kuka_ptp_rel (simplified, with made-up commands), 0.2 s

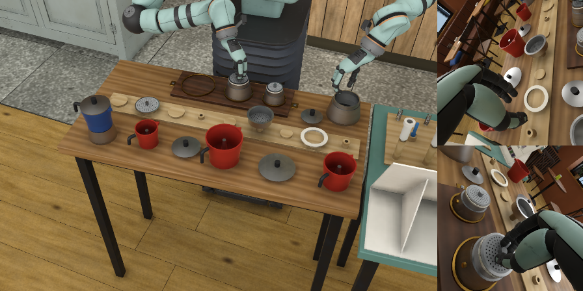R joints 56 34 -59 130 62 -101 83, 377 15 887, 3 4 -100, 77 64 5, 10, tips 13 26 104, 18 51 106, 3 47 105. L joints 51 99 -48 115 123 -51 -6, 457 326 972, 0 0 -100, -70 71 0, 26, tips 12 -20 104, 18 -59 105, 3 -58 106. Torso joints 225. Base. Camera 1501 292 1788, -66 -20 -73, -28 96 -1

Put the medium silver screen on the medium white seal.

R: GRIP(26.3)
R: SET_thumb({thumb_x 0.0, thumb_y -2.8, thumb_z 0.0})
R: SET_index({index_x -0.1, index_y 4.0, index_z -0.5})
R: SET_middle({middle_x -0.4, middle_y 5.4, middle_z 0.0})
L: GRIP(26.1)
